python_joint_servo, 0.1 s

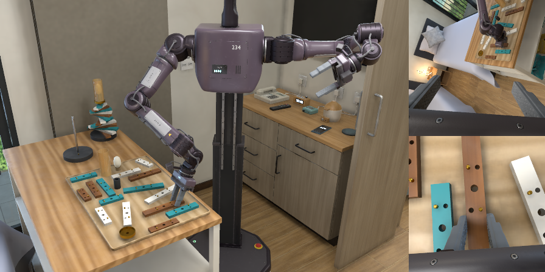R joints 37 33 -79 87 -62 -66 -2, 414 -188 25, 27 -33 -91, -77 -64 0, 29. L joints 93 100 -70 107 -77 60 158, 387 334 536, 20 -84 -50, -55 33 -77, 110. Torso joints 930. Base. Camera 1786 101 951, -91 -11 -41, -12 99 0
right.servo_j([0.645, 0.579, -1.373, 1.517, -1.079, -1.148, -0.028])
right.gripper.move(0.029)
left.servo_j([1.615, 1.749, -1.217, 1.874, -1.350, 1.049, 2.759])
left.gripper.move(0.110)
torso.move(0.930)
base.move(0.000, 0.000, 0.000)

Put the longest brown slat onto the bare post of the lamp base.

right.servo_j([0.625, 0.597, -1.303, 1.570, -1.193, -1.175, 0.032])
right.gripper.move(0.000)
left.servo_j([1.615, 1.750, -1.217, 1.875, -1.350, 1.049, 2.760])
